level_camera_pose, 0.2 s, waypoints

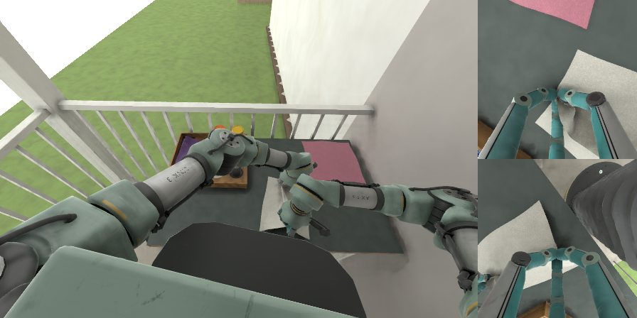R 175 641 210, 0 100 -2, -95 -1 -30, 0, tips 0 -8 144, 5 2 143, -8 4 144. L 217 692 427, 10 94 33, 75 15 -64, 2, tips 0 10 144, 7 -4 144, -7 -4 144. Base. Head 12 52. Camera 707, 0 79 62, 100 0 0
R544660302500600498405499470000t500500500i500500500m500500500 L554673357510594533575515436002t500500500i500500500m500500500 B500500500 E500500

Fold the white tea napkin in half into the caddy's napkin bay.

Rt500508496i490495494m512494493 L554673357509594533575515436000t500492496i489506494m511507493 E501500
